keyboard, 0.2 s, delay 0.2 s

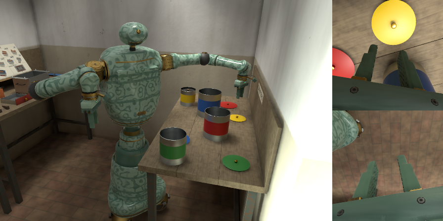R -319 470 941, 1 100 0, -7 0 -100, 33. L 524 548 1550, 0 100 1, -73 1 -68, 33. Base. Camera 1537, 0 39 92, 100 -1 0

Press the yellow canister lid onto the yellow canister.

L> a1 f36 s6 e3
